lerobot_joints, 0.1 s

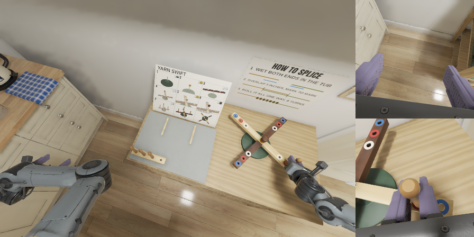R joints 27 86 -94 107 27 -42 -79, 366 -562 132, 65 -38 -66, -50 -87 0, 17. L joints 39 0 94 91 55 -94 19, 338 598 127, 67 -1 -74, -16 -98 -13, 94. Torso joints 717. Camera 221 2 888, 43 1 -90, 3 -100 0
{"right_j1.pos": 26.9, "right_j2.pos": 85.7, "right_j3.pos": -93.7, "right_j4.pos": 106.8, "right_j5.pos": 27.0, "right_j6.pos": -41.6, "right_j7.pos": -79.1, "right_grip.pos": 18, "left_j1.pos": 38.9, "left_j2.pos": -0.1, "left_j3.pos": 93.9, "left_j4.pos": 91.4, "left_j5.pos": 55.4, "left_j6.pos": -93.8, "left_j7.pos": 19.0, "left_grip.pos": 100, "t1.pos": 716.6}

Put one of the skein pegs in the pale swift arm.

{"right_j1.pos": 26.9, "right_j2.pos": 85.7, "right_j3.pos": -93.7, "right_j4.pos": 106.8, "right_j5.pos": 27.0, "right_j6.pos": -41.5, "right_j7.pos": -79.1, "right_grip.pos": 40, "left_j1.pos": 38.9, "left_j2.pos": 0.0, "left_j3.pos": 93.8, "left_j4.pos": 91.4, "left_j5.pos": 55.4, "left_j6.pos": -93.9, "left_j7.pos": 19.0, "left_grip.pos": 100, "t1.pos": 716.6}
